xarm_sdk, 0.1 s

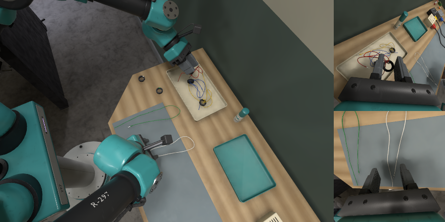R 512 -214 82, 33 8 -94, 8 -100 -6, 50. L 783 -16 125, 36 -73 -58, -77 -59 27, 27. Camera 528 -335 686, 16 34 -93, 89 -45 -1
right.set_servo_cartesian([511.9, -214.0, 81.6, -176.6, -19.7, 3.3])
right.set_gripper_position(450)
left.set_servo_cartesian([783.2, -16.5, 124.6, 155.2, -50.5, -32.9])
left.set_gripper_position(248)

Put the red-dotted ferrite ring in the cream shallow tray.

right.set_servo_cartesian([524.9, -212.9, 82.6, -179.0, -11.4, 1.3])
left.set_servo_cartesian([787.5, -46.5, 88.5, 167.9, -50.9, -42.1])
left.set_gripper_position(2)
